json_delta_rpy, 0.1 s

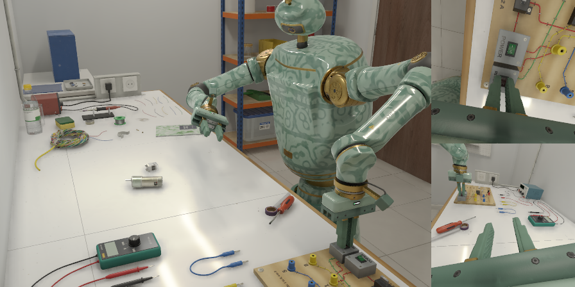R 511 135 178, 25 96 -15, 90 -17 40, 34. L 380 600 53, 0 2 -100, 100 0 0, 9. Camera 955 1247 592, -35 -87 -35, -93 38 -1

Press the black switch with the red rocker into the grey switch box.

{"left": {"grip": 0.06}}
